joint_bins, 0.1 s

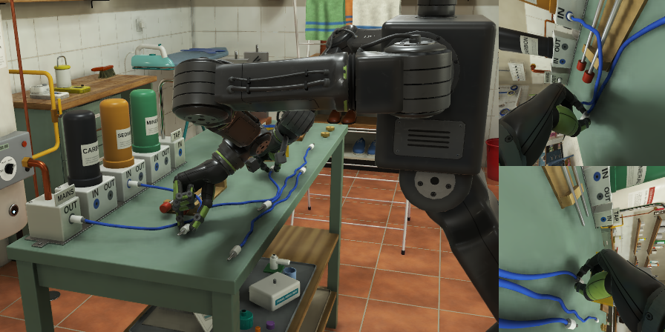R joints 89 54 -125 125 25 -93 80, 413 -338 21, -5 -60 -80, 100 -9 0, 0, tips 14 37 124, 18 60 126, 7 44 63, -10 42 56, -22 41 51. L joints 87 8 -117 98 46 -99 86, 471 87 25, 0 60 -80, -100 0 0, 3, tips 15 -33 124, 16 -57 126, 7 -45 63, -10 -43 56, -22 -41 51. Torso joints 434. Base. Camera 12 1056 474, 30 -91 -29, -95 -31 -1

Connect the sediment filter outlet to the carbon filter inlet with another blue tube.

133 125 127 133 125 120 118 0 128 123 130 127 133 130 128 128 128 128 128 128 128 128 128 133 125 127 130 129 123 120 0 128 128 128 128 128 128 128 128 128 128 128 128 128 128 128 128 128 128 128
